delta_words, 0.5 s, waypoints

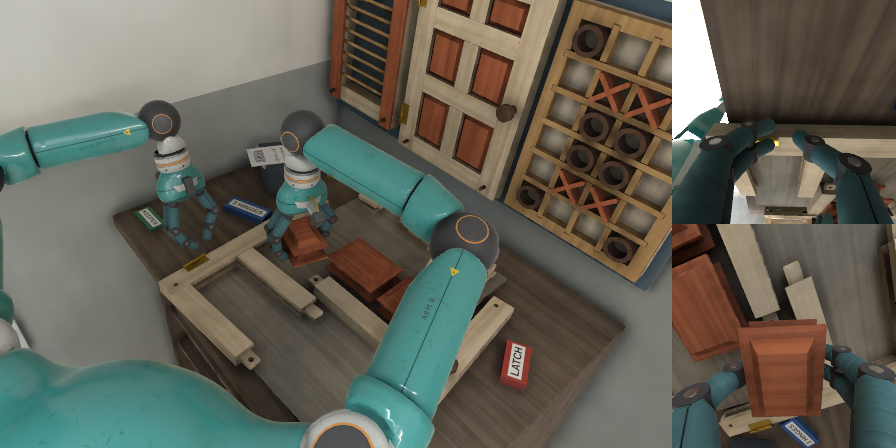R -26 641 694, 1 100 0, -89 1 -45, 62, tips 0 -39 145, 12 40 147, -12 40 146. L -230 680 742, 23 94 -25, 72 0 69, 18, tips 0 18 146, 12 -17 147, -12 -17 147. Base. Camera 742, 4 65 76, 100 -6 0

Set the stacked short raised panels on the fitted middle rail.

R left 47 down 33 near 24 ccw 20 close 15t500514498i500490499m500490499 L right 0 open 1t500500500i500500500 B500500500
